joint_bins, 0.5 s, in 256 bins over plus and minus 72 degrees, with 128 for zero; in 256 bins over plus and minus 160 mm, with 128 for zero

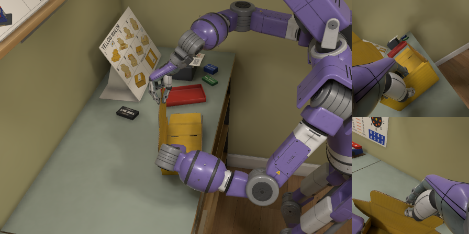R joints 115 22 -89 89 65 -63 71, 585 54 1071, -4 26 -96, 99 14 0, 0, tips 14 39 124, 24 52 125, 5 53 125, -10 44 56. L joints 51 25 -11 80 73 -92 -72, 498 165 865, 3 -16 -99, -9 98 -16, 4, tips 16 -48 122, 23 -67 124, 6 -66 124, -10 -43 54. Torso joints 462. Base. Camera 230 1201 1921, 20 -76 -61, -97 -23 -4

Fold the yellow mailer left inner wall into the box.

129 126 127 121 135 130 120 41 128 118 128 128 138 128 128 137 128 128 126 131 128 128 128 128 128 128 128 0 128 128 128 128 128 128 128 128 128 128 128 128 129 128 128 128
